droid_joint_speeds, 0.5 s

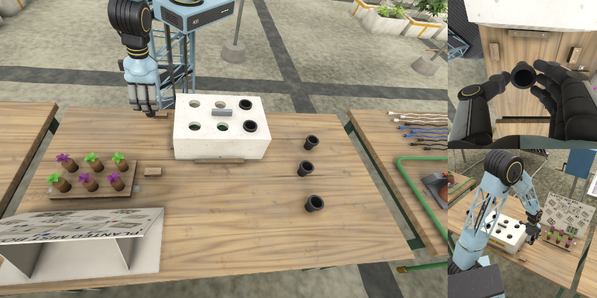R joints 59 29 -1 126 1 23 -16, 324 -455 178, 2 -3 -100, 70 -71 3, 49, tips 0 -34 176, 30 29 177, 0 38 179, -30 29 177. Torso joints 581. Camera 859 -771 716, -30 51 -81, 77 63 12

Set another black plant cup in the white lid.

[-0.46, -0.31, -0.04, 0.15, -0.01, 0.16, 0.44, 0.78, 0.000, 0.000, 0.000, 0.000, -0.002, 0.000, 0.000, -0.002, -0.001, 0.000, -0.003, 0.000, 0.000]
